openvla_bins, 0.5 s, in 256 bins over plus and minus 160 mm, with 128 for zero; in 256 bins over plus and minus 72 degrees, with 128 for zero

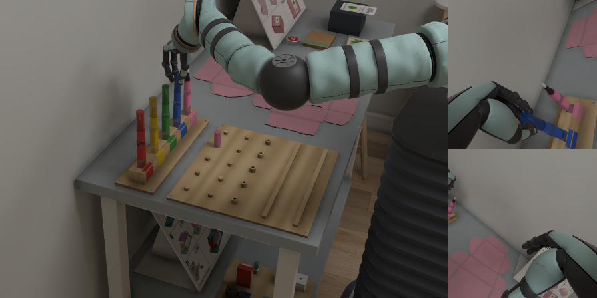R 285 -488 1366, -5 83 56, -87 -31 39, 81, tips 13 -10 103, 18 89 104, 3 90 105. L -106 -160 1321, -5 83 56, 64 46 -62, 10, tips 13 -26 105, 21 -50 106, 5 -47 105. Base. Camera 765, 5 -83 -56

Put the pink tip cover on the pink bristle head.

128 128 128 128 128 128 255 128 128 128 128 128 128 128 128 128 134 112 115 128 128 128 101 128 137 128 127 119 128 128 116 128 128 128 128
